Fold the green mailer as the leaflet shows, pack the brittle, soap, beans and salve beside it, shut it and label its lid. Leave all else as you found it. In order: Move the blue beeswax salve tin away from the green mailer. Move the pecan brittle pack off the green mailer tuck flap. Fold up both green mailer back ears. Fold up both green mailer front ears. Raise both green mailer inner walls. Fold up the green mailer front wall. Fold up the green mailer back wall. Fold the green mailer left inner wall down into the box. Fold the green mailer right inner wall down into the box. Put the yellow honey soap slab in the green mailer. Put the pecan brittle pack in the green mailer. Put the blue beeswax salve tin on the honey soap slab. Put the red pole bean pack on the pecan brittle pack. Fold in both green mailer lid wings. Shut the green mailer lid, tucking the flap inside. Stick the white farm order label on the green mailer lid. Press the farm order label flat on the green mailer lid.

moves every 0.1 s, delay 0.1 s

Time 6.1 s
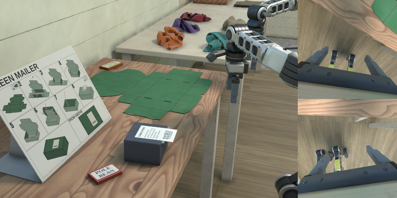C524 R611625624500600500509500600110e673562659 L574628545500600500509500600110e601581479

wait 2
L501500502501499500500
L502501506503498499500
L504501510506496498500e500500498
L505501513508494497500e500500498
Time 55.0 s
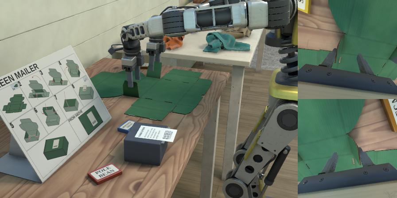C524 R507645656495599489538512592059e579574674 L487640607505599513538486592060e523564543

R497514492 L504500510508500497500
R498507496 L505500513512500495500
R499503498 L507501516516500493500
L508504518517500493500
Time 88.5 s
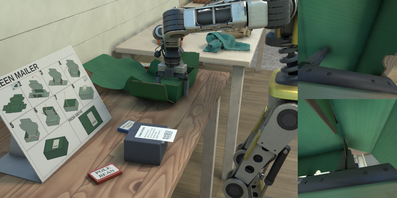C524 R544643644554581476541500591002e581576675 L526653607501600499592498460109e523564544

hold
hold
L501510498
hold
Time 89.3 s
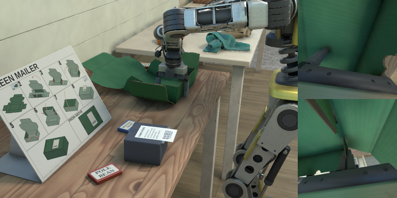C524 R544643644553582477541500591002e581576675 L526653608499600500592501460109e523564544

R499501500500500500500
hold
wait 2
R499501501500500499540 L501509498498501496493
R499501501500500499540 L499509499
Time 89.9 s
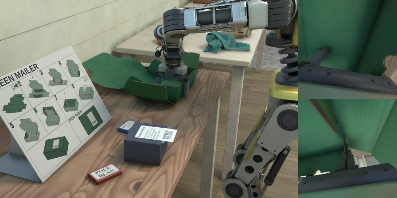C524 R544643644552582477541500591007e581576675 L526653608499600500592501460109e523564544

R498499501500500499540 L498509499
R494490501499500499540 L500509499
R488479503500500501527
R481471507501497506500
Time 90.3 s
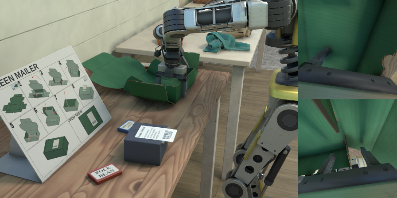C524 R543640645553581476540500591090e580574675 L525653608499600500591501460102e523564545

R476468510502494511500
R478473510500490512500
R483481508499486511500
R486487506498484510500
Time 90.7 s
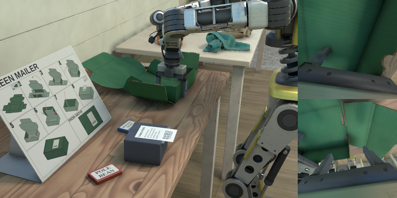C524 R534628648543589483530504595090e579567677 L525653608500600500591500460102e523564545

R487490505497484510500
R488492506497484509500
R489493505497484508500e502490504
R489494505497484508500
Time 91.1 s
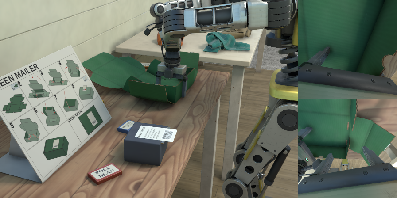C524 R530624650533594488505511599090e580563678 L525653608500600500591500460102e523564545

R488496505497483508500
R489497505498483507500
R489498505498483507500
R489499505498483507500
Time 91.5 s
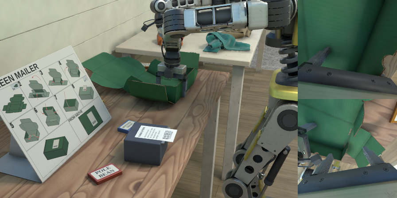C524 R525621652524597492479513597090e580562679 L525653608500600500591500460102e523564545

R489501505499483506500
R489503505499482505500
R490504505499482505500
R490504506500482505500
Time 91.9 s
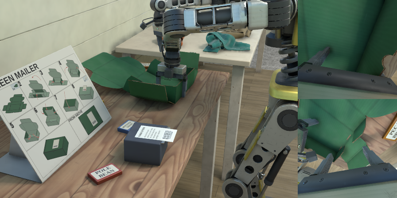C524 R521622654517598495454512588090e580561679 L525653608500600500591500460102e523564545

R490504505500482505500
R489504505500482505500
R489504505500482505500
R490504505500482505500
